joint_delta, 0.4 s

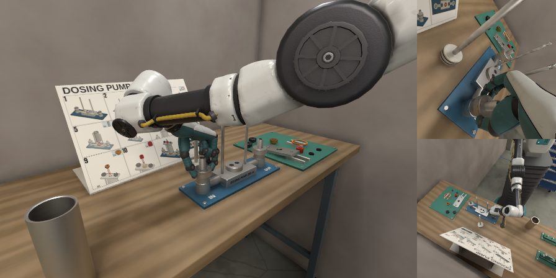R joints 49 -2 30 -33 -103 104, 517 -307 890, -24 7 -97, -30 -95 1, 36, tips 13 21 124, 24 71 125, 6 73 125, -10 42 56, -22 42 51. Torso joints 443. Base. Camera 282 106 1133, 43 -84 -33, -89 -46 -1

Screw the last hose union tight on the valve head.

R490498517493500484486t503516497i499492498m500491498r499500500l500500500 B500500500
